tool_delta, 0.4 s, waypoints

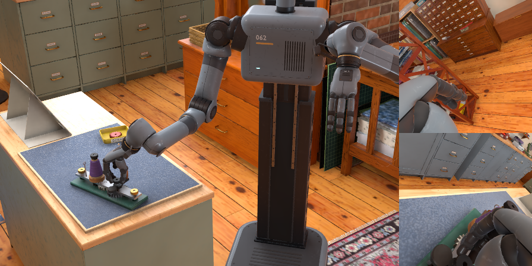R -316 1009 1650, 1 100 -1, -91 1 41, 19, tips 15 29 124, 25 64 125, 6 65 124, -13 40 60. L 353 664 1376, 1 100 0, 28 0 96, 96, tips 17 13 122, 29 -106 123, 6 -107 125, -18 -107 121. Base. Camera 1094, -1 45 89, 100 3 0

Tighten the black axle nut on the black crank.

R499500499499500584486t503512497i499493499m500497500r500501498 L501500499500500499500 B500500500
